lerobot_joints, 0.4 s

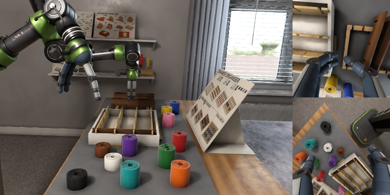R joints -3 -10 134 -23 -91 -149, 416 -246 243, 0 0 -100, -82 58 0, 126, tips 0 -75 146, 12 74 147, -12 74 147. L joints -1 13 85 -37 -97 -94, 549 269 107, 0 -6 -100, 1 100 -6, 11, tips 0 15 145, 12 -13 146, -12 -13 146. Torso joints 738. Base. Camera 607 -985 415, 1 97 -24, 100 0 4
{"right_j1.pos": -3.2, "right_j2.pos": -9.9, "right_j3.pos": 134.5, "right_j4.pos": -23.5, "right_j5.pos": -91.0, "right_j6.pos": -149.3, "right_grip.pos": 100, "right_thumb_x.pos": 0.0, "right_thumb_y.pos": -74.9, "right_thumb_z.pos": 145.6, "right_index_x.pos": 11.5, "right_index_y.pos": 73.7, "right_index_z.pos": 146.7, "right_middle_x.pos": -11.5, "right_middle_y.pos": 73.7, "right_middle_z.pos": 146.7, "left_j1.pos": -1.1, "left_j2.pos": 13.2, "left_j3.pos": 85.1, "left_j4.pos": -36.8, "left_j5.pos": -97.1, "left_j6.pos": -94.3, "left_grip.pos": 8, "left_thumb_x.pos": 0.0, "left_thumb_y.pos": 14.5, "left_thumb_z.pos": 145.4, "left_index_x.pos": 11.5, "left_index_y.pos": -13.2, "left_index_z.pos": 146.4, "left_middle_x.pos": -11.5, "left_middle_y.pos": -13.2, "left_middle_z.pos": 146.5, "t1.pos": 737.7, "forward.pos": 0.0, "left.pos": 0.0, "turn_left.pos": 0.0}

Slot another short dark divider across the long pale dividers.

{"right_j1.pos": -3.2, "right_j2.pos": -9.9, "right_j3.pos": 134.4, "right_j4.pos": -23.5, "right_j5.pos": -91.0, "right_j6.pos": -149.3, "right_grip.pos": 100, "right_thumb_x.pos": 0.0, "right_thumb_y.pos": -74.8, "right_thumb_z.pos": 145.6, "right_index_x.pos": 11.5, "right_index_y.pos": 73.6, "right_index_z.pos": 146.8, "right_middle_x.pos": -11.5, "right_middle_y.pos": 73.6, "right_middle_z.pos": 146.8, "left_j1.pos": 8.2, "left_j2.pos": 14.2, "left_j3.pos": 81.4, "left_j4.pos": -36.9, "left_j5.pos": -89.3, "left_j6.pos": -99.8, "left_grip.pos": 8, "left_thumb_x.pos": 0.0, "left_thumb_y.pos": 14.6, "left_thumb_z.pos": 145.4, "left_index_x.pos": 11.5, "left_index_y.pos": -13.4, "left_index_z.pos": 146.3, "left_middle_x.pos": -11.5, "left_middle_y.pos": -12.6, "left_middle_z.pos": 146.9, "t1.pos": 737.7, "forward.pos": 0.1, "left.pos": 0.0, "turn_left.pos": 0.0}
